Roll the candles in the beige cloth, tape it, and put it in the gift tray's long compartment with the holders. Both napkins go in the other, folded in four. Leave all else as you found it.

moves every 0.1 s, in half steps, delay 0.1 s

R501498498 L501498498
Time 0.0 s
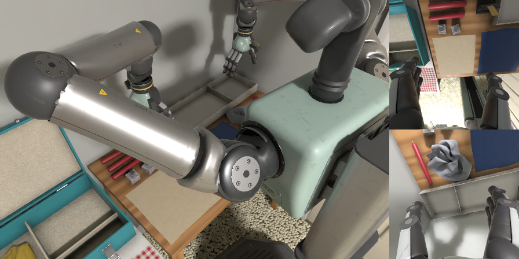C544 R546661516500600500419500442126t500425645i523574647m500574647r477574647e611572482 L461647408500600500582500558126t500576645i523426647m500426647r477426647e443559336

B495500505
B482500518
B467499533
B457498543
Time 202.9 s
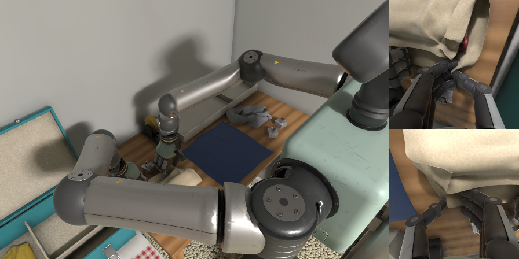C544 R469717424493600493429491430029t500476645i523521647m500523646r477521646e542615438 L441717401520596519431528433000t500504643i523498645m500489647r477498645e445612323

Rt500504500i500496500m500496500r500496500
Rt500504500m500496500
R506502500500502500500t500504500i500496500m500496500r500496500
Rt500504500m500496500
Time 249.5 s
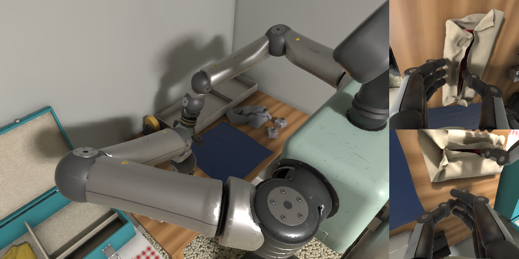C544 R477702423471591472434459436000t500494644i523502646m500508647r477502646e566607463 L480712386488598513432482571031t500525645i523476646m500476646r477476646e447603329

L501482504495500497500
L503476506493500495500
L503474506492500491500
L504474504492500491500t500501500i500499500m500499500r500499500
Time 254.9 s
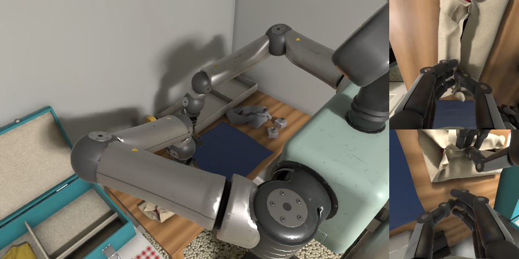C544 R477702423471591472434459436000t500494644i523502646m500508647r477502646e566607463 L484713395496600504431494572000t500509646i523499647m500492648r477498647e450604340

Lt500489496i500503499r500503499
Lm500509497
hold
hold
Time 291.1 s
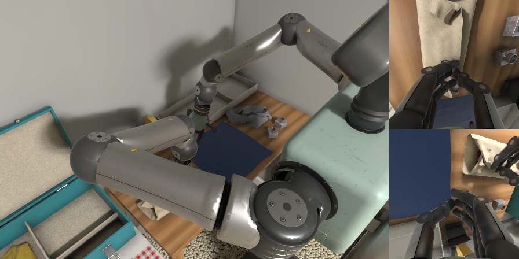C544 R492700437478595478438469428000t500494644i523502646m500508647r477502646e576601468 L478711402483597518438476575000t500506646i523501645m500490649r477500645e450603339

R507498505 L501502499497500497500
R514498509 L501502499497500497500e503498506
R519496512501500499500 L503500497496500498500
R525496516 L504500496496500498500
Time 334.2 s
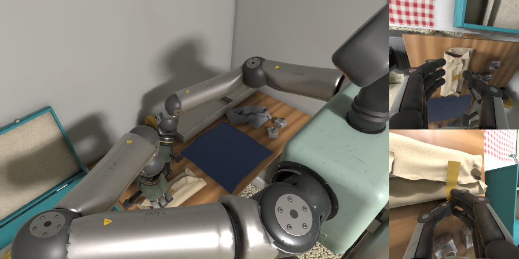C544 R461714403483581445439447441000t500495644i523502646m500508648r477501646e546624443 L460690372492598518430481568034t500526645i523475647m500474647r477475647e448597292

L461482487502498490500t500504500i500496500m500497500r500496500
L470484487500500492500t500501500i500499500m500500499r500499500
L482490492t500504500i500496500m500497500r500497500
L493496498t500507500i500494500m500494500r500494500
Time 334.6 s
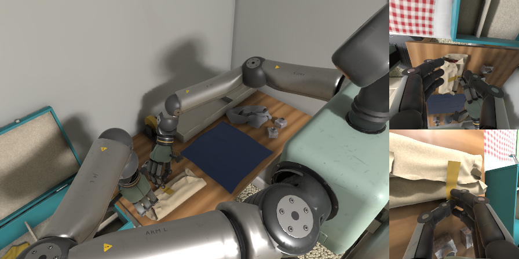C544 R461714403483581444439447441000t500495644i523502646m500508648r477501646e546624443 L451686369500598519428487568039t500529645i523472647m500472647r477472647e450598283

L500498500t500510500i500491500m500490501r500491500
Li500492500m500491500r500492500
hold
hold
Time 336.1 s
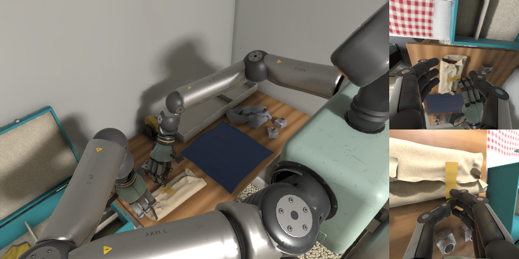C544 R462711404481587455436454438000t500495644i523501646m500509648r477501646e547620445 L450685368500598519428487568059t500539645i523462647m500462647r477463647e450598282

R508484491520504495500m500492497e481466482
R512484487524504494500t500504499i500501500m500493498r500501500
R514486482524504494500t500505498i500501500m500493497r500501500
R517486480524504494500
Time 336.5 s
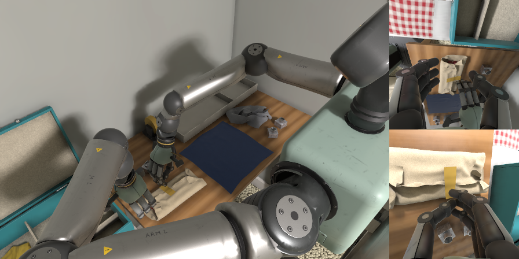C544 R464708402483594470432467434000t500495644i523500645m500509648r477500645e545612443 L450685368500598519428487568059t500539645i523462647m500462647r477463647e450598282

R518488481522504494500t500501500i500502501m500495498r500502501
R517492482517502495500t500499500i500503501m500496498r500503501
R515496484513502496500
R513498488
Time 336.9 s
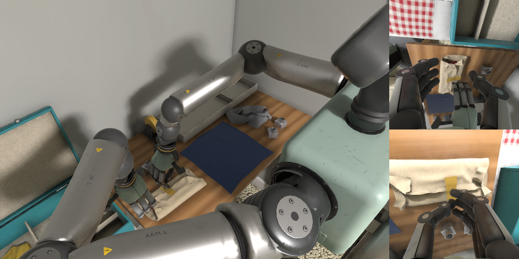C544 R467706398486598485430480432000t500494645i523502646m500509648r477502646e542607437 L450685368500598519428487568059t500539645i523462647m500462647r477463647e450598282

R513502491t500502499
R512506492i500499500m500496499r500499500
R509510492i500499500r500499500
R507510493
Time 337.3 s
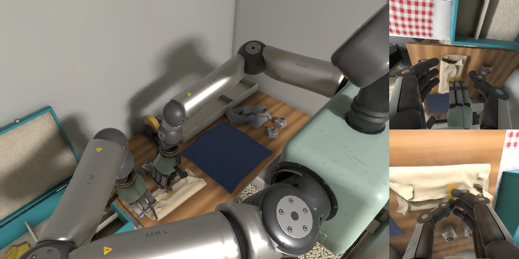C544 R469707396486598487429481432000t500494645i523503646m500508648r477503646e541607436 L450685368500598519428487568059t500539645i523462647m500462647r477463647e450598282

R507510496
R504510499
R503512500t500504498i500498499m500495498r500498499
R503512500t500509496i500495498m500492496r500495498
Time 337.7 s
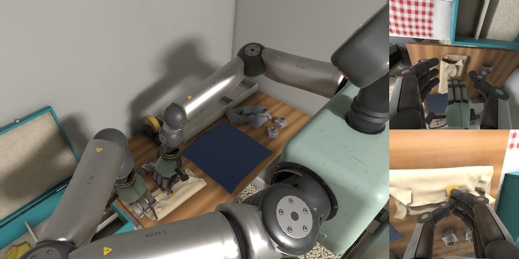C544 R469710395486598487429481432000t500494645i523502646m500508648r477502646e541609436 L450685368500598519428487568059t500539645i523462647m500462647r477463647e450598282

R503510500t500512494i500494497m500490495r500494497
R503508500t500507497i500497499m500492497r500497499
R503506500t500503499i500501501m500493498r500501501
hold
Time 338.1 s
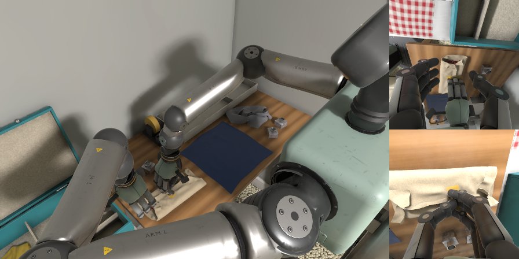C544 R469712396486598487429481432000t500497643i523497644m500509648r477497644e541610436 L450685368500598519428487568059t500539645i523462647m500462647r477463647e450598282

Rt500504499i500501501m500492497
Rt500505498m500491497r500500499
Rt500507497i500499499m500490496r500499499
Rt500508496r500498499
Rt500509496i500498499m500489496
Rt500509495m500488495
hold
Rr500499500
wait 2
R504496499
R504490499
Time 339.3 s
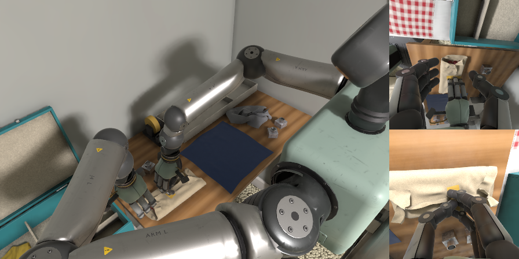C544 R469712396486598487429481432000t500498643i523496644m500510648r477497644e541610436 L450685368500598519428487568059t500539645i523462647m500462647r477463647e450598282

R507484499t500507497m500489496
R509480498t500503499i500502501m500491497r500502501
R510482496t500502499i500503501r500503501
R510484493t500504498i500502501m500490496r500502501
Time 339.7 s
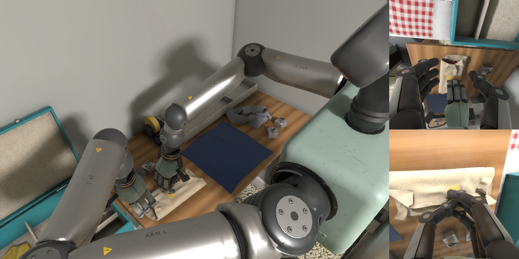C544 R470709395486598487429481432000t500498643i523496644m500510649r477496644e541609437 L450685368500598519428487568059t500539645i523462647m500462647r477463647e450598282

R510490491t500506497i500500501m500489496r500500501
R513492488t500500501i500504501m500493497r500504501
R513494488i500505501r500505501
R510496491t500498501i500505501m500494498r500505501
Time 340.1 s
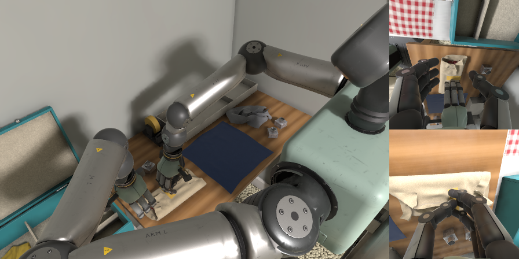C544 R472707394486598487429481432000t500497644i523498645m500510649r477498645e542607438 L450685368500598519428487568059t500539645i523462647m500462647r477463647e450598282

hold
R504498499
hold
Rt500501499
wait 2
Rt500502500m500494498
hold
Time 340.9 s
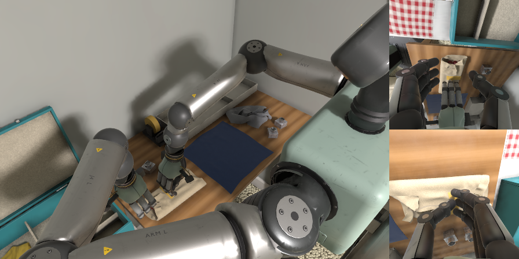C544 R473707392486598487429481432000t500495644i523503646m500509648r477503646e542607438 L450685368500598519428487568059t500539645i523462647m500462647r477463647e450598282

Rm500495498
Rt500500499
Rt500500499m500496498
hold
Rt500501499m500495498
Rt500502499i500499500r500499500
Rm500495498
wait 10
Rm500496498
hold
hold
hold
hold
hold
hold
hold
hold
Rt500501499
hold
hold
hold
R504502499
R504506499
R504510499e495500491
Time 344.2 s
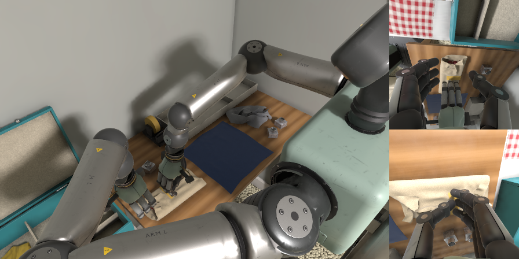C544 R473707392486598487429481432000t500494644i523502646m500508648r477502646e542607438 L450685368500598519428487568059t500539645i523462647m500462647r477463647e450598282

R504514499e495502491
R504516499e496514493
R503516497
R503512500t500502500i500498500r500498500
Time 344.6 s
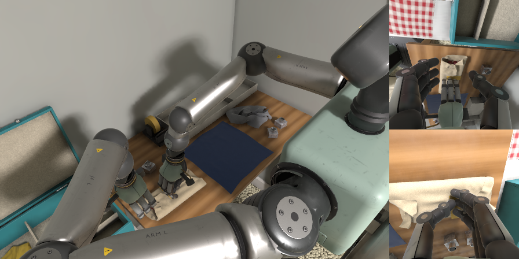C544 R474711392487598487429481432000t500494644i523502646m500508648r477502646e542609437 L450686368500598519428487568059t500539645i523462647m500462647r477463647e450599282

R503508500t500506498i500496499m500493497r500496499
Rt500510496i500494498m500491497r500494498
Rt500511495i500494498m500490496r500493497
Ri500496498
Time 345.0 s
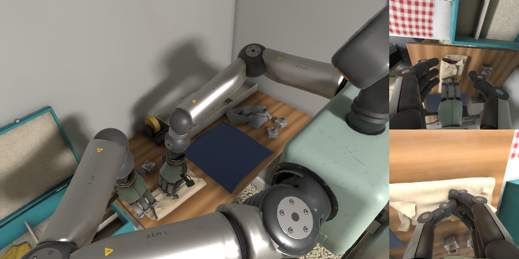C544 R473712392486598486429481432000t500497643i523498645m500508648r477500646e542610437 L450685368500598519428487568059t500539645i523462647m500462647r477463647e450599282

R503500503t500510496m500489496
R500494503
R497490505
R497490505
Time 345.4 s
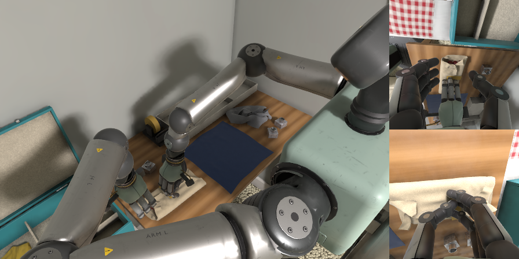C544 R473712392486598486429481432000t500498643i523495644m500510649r477495644e542610438 L450686368500598519428487568059t500539645i523462647m500462647r477463647e450599282

R497494505
R498504504
R498510504
R498510504
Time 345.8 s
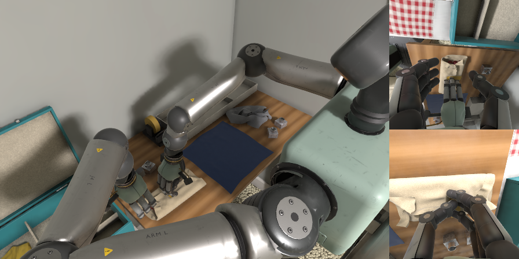C544 R472712393486598486429481432000t500499643i523495643m500510649r477495644e541609437 L450685368500598519428487568059t500539645i523462647m500462647r477463647e450599282

R501508504t500507496m500488495r500501500
Rt500506497i500501501r500502501
R503502503t500507497r500501501
R500500503t500508496i500500501m500487495
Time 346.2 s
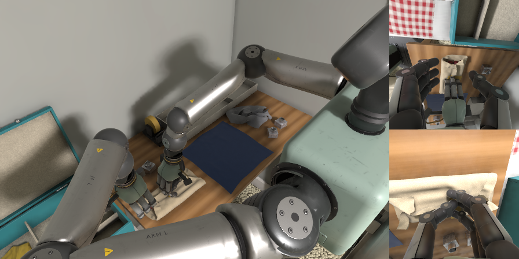C544 R472712394486598487429481432000t500499643i523495644m500510649r477495644e541610437 L450685368500598519428487568059t500539645i523462647m500462647r477463647e450599282

R497494505i500499500r500499500
R495488510
R494486511t500507496i500500499r500501500
R495488510t500506497i500501500m500488495
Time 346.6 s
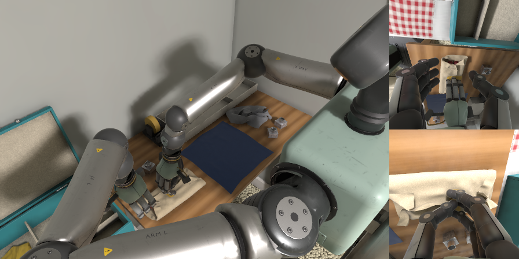C544 R470711395486598487429481432000t500499643i523495644m500510649r477495644e541610437 L450686368500598519428487568059t500539645i523462647m500462647r477463647e450599282

R495494507t500507496i500501500m500487495r500501500
R494504508t500508496i500500501r500499500
R495512510t500496502i500508503m500494498r500508503
R497514508i500508503
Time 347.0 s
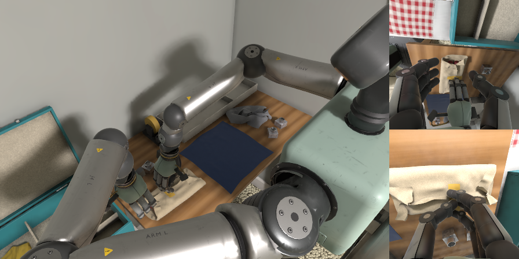C544 R468711397486598487429481432000t500499643i523496644m500510649r477496644e541610436 L450685368500598519428487568059t500539645i523462647m500462647r477463647e450599282

R498510504t500509495i500498499m500486494r500498499
R503510500t500509495i500495498m500488495r500495498
R501506501t500511494m500488495r500493497
R501502504t500510495r500497499
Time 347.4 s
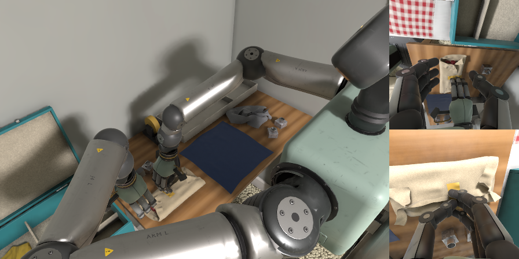C544 R467712398486598486429481432000t500498643i523498644m500509648r477497644e540611436 L450685368500598519428487568059t500539645i523462647m500462647r477463647e450599282

R501498507499498501500 L501498501
R497492511494498503500i500497499
R492486512490500504500
R491486514488500505500
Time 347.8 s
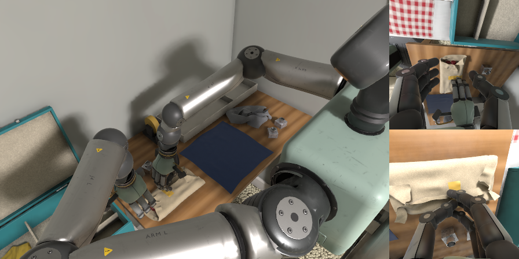C544 R466711400486598483430478432000t500499643i523495644m500510649r477495644e541611437 L449685368500598519428487568059t500539645i523462647m500462647r477463647e450599283

R492490512490498504500
R492494512487498504500
R491498514487498504500
R488502516486498505500t500495502i500509503m500494498r500509503e504512507
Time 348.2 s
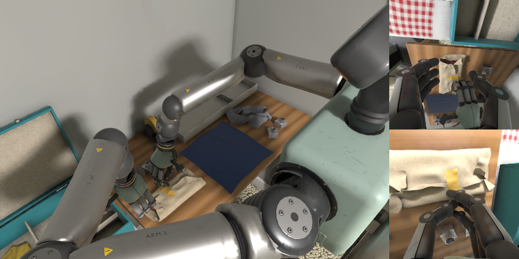C544 R464710402483595474431470434000t500499643i523495644m500510649r477495644e543612440 L450685368500598519428487568059t500539645i523462647m500462647r477463647e450599282

R488504516483496505500t500494502m500495498
R488504516483496505500
R489506515486496505500t500498500m500495498
R491504514488498505500t500501499i500501500m500495498r500501500
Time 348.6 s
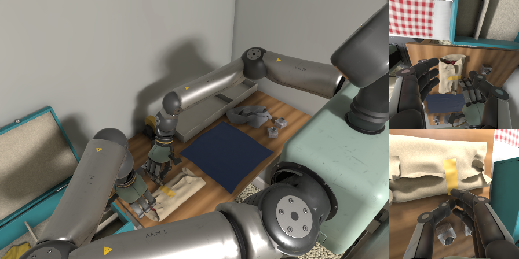C544 R461711405482591464434461436000t500494645i523502646m500509649r477502646e545615442 L450685368500598519428487568059t500539645i523462647m500462647r477463647e450598282

R494506508490498504500m500495498
R497506505t500502499i500499500r500499500
R501506501496500501500t500502499i500499500m500495498r500499500
R503506497
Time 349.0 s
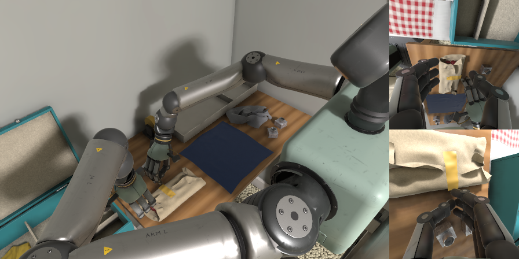C544 R458712407480588457436455438000t500494644i523503646m500508648r477503646e545619442 L450685368500598519428487568059t500539645i523462647m500462647r477463647e450598282

R506508495
R507506493
R509506495
Rt500507498i500495499m500492497r500495499
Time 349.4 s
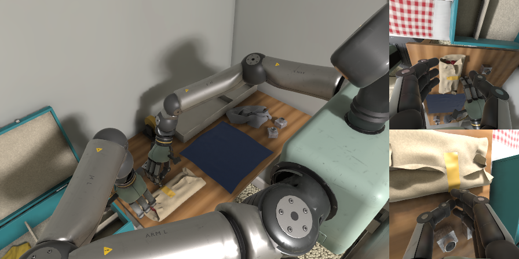C544 R459714406480588456436454438000t500495644i523502646m500508648r477502646e545620443 L450685368500598519428487568059t500539645i523462647m500462647r477463647e450598282

R504502499t500512495i500492497m500489495r500492497
Rt500513495m500488495
R503498500
R505490503503498500500t500510495
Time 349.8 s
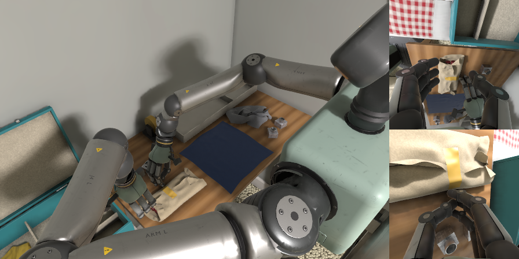C544 R459715406480588456436454438000t500498643i523496644m500510649r477496644e546621443 L450685368500598519428487568059t500539645i523462647m500462647r477463647e450598282

R507480507507498499500
R509470513513498499500
R511464515514496498500
R509464516514496498500
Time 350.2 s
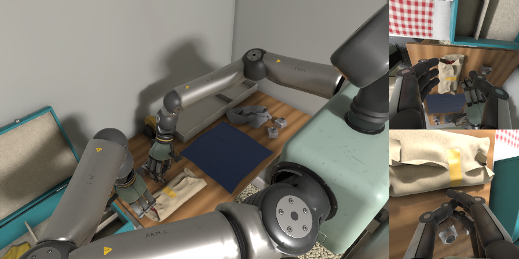C544 R460710408481591462437459434000t500499643i523495643m500510649r477495643e546617443 L450685368500598519428487568059t500539645i523462647m500462647r477463647e450598282

R509470513513498499500t500495502i500509503m500495498r500509503
R508480509507498499500t500495501
R505488506504498499500t500495501
Rt500499500
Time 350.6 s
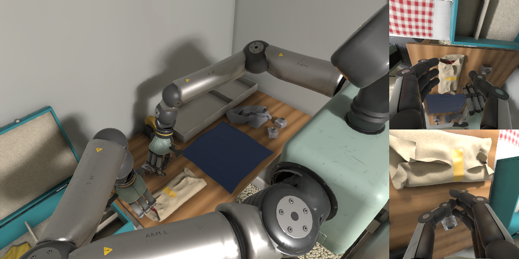C544 R462705411483593468438465430000t500495644i523501646m500509649r477501646e546610444 L450685368500598519428487568059t500539645i523462647m500462647r477463647e450598282

Rt500501499i500501500m500495498r500501500
Rt500502499m500495498r500499500
Ri500499500
Rt500502499i500499500
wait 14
Rm500496498
hold
Rt500501499
hold
hold
hold
R504496499t500501500i500501500r500501500
R504494499501498501500t500498500i500502500m500498499r500503500
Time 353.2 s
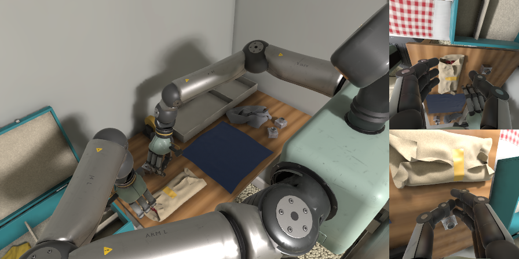C544 R462705411483594469438465430000t500494644i523502646m500508648r477502646e545610443 L450685368500598519428487568059t500539645i523462647m500462647r477463647e450598282

R504494499503494503500t500493501i500507500m500503499r500507500
R506494497504490502500t500496501i500504501m500501499r500504501
R509492495504488502500t500494501i500506501m500504500r500506501
R507490493507488502500t500497500m500502499r500503500
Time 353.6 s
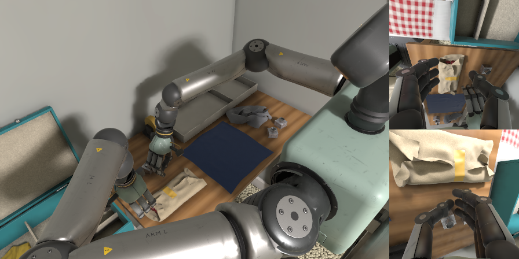C544 R462705411483594470440466427000t500491644i523506646m500509647r477506646e545609443 L450685368500598519428487568059t500539645i523462647m500462647r477463647e450598282

R509490495508484503500t500494500i500506500m500505500r500506500
R510490493508482503500t500498500i500502500m500501500r500502500
R509490492508480503500t500496500i500504500m500504500r500505500
R510488491508480503500t500499501m500501500r500502500e492480485
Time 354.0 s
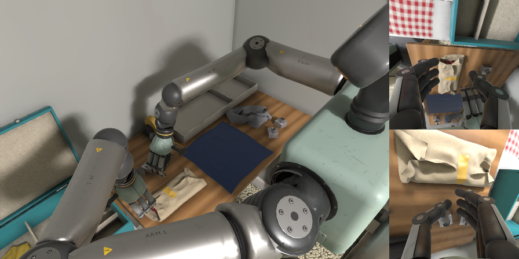C544 R463703410485595473451469419009t500486644i523511647m500513647r477511647e545606442 L450685368500598519428487568059t500539645i523462647m500462647r477463647e450598282

R510488491508478503500t500495501i500506500m500504500r500506500e494478487
R512488492508478503500t500498500i500502500m500501500r500502500e494480487
R512490492508478503500t500496500i500504500m500504500r500504500e492478483
R512488492510478502500t500499500i500501500m500501500r500501500e492480483
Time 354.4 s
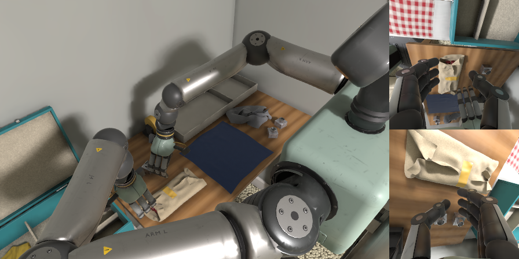C544 R465701408486596477464473411014t500483645i523515647m500515647r477515647e544601440 L450685368500598519428487568059t500539645i523462647m500462647r477463647e450598282

R510490491510476502500t500496500i500504500m500504500r500504500
R510490491508476503500t500499500i500501500m500501500r500501500
R512492492508478503500t500496500i500504500m500504500r500504500
R510492493507478502500t500499500i500501500m500501500r500501500
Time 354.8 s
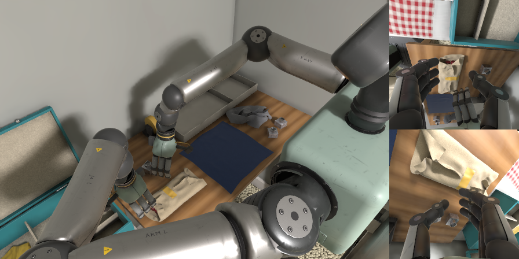C544 R467699406488598481480479404019t500481645i523518647m500518647r477518647e543596438 L450685368500598519428487568059t500539645i523462647m500462647r477463647e450598282

R509494492506478500500t500496500i500504500m500504500r500504500
R509496492506480500500t500499500i500501500m500501500r500501500
R509498492506480500500t500496500i500504500m500504500r500504500
R509500492506480500500t500499500i500501500m500501500r500501500
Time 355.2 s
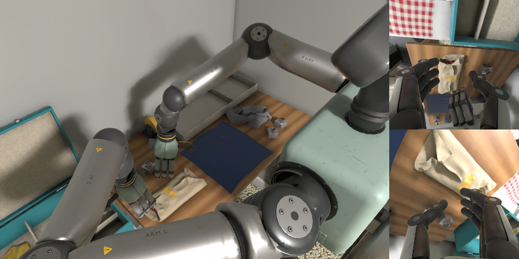C544 R468698405490598484497484401025t500478645i523520647m500520647r477521647e543593435 L450685368500598519428487568059t500539645i523462647m500462647r477463647e450598282

R509500492506480500500t500496500i500504500m500504500r500504500
R509502489506478500500t500499500i500501500m500501500r500501500e491506487
R508502488507478499500t500496500i500504500m500504500r500504500e489510485
R508504488506478497500t500499500i500501500m500501500r500501500e488512484
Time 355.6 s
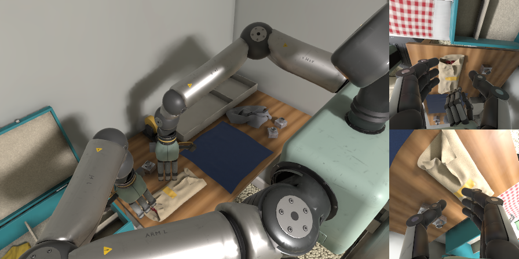C544 R470698403492599487512488401030t500476645i523523647m500523647r477523647e541592432 L450685368500598519428487568059t500539645i523462647m500462647r477463647e450598282

R508506488504476499500t500496500i500504500m500504500r500504500e488506481
R508506488504474499500t500499500i500500499m500500499r500500499e488508481
R508506488507476499500t500496500i500504500m500504500r500503500e489516485
R506508486507476499500t500499500i500501500m500501500r500501500e489522488
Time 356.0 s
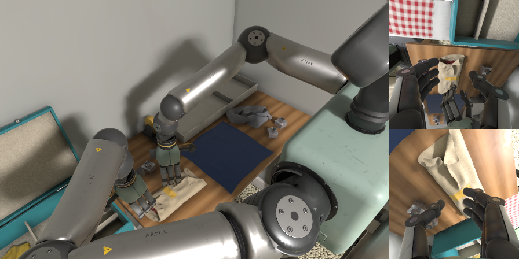C544 R471700400495599491532492405036t500473645i523526647m500526647r477526647e540593429 L450685368500598519428487568059t500539645i523462647m500462647r477463647e450598283

R505508488504476499500t500496500i500504500m500504500r500504500
R506506489504476499500t500499500i500501500m500501500r500501500
R508508488506478497500t500496500i500504500m500504500r500504500e490516482
R508508488506480497500t500499500i500501500m500501500r500501500e489522485
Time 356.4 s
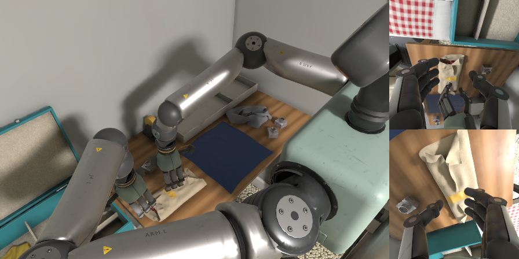C544 R472702398497600494546495412040t500470645i523528647m500528647r477528647e538596426 L450685368500598519428487568059t500539645i523462647m500462647r477463647e450598283

R506506489504480499500t500496500i500504500m500504500r500504500e492516488
R505504490503482500500t500499500i500501500m500501500r500501500e491512484
R505506490503484500500t500496500i500504500m500504500r500504500e492510485
R506506492504486499500t500499500i500501500m500501500r500501500e494508487
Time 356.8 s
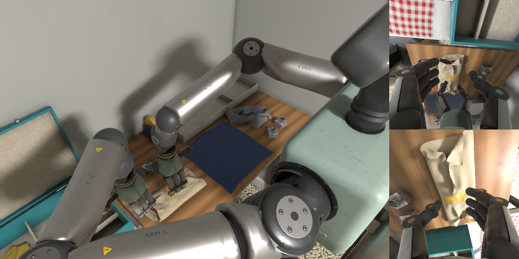C544 R473704395499600497561498421046t500468645i523531647m500531647r477531647e536599424 L450685368500598519428487568059t500539645i523462647m500462647r477463647e450598283

R505504493504488499500t500495500i500504500m500504500r500504500e494508487
R503502495503490500500t500499500i500501500m500501500r500501500e495512491
R503502495501494501500t500495500i500504500m500504500r500504500
R506500497500496500500t500493500i500506500m500506500r500507500
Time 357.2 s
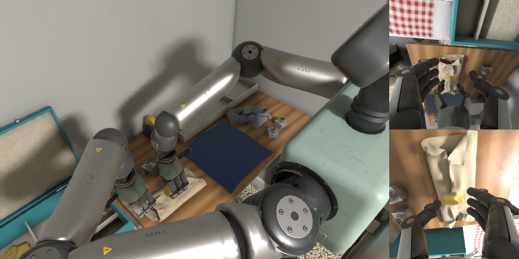C544 R473705394500600500568500427051t500465645i523534647m500534647r477534647e535601422 L450685368500598519428487568059t500539645i523462647m500462647r477463647e450598283

R504498499t500490500i500510500m500510500r500510500
Rt500488500i500511500m500511500r500511500
Rt500488500i500512500m500512500r500512500
Rt500487500i500512500m500512500r500512500
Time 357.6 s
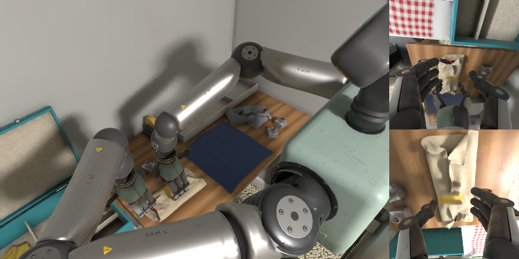C544 R473705393500600500570500428068t500457645i523542647m500542647r477542647e535601422 L450685368500598519428487568059t500539645i523462647m500462647r477463647e450598283

Rt500487500i500512500m500512500r500512500
Rt500486500i500512500m500512500r500512500
Rt500487500i500512500m500512500r500512500
Rt500490499i500509499m500509499r500509499
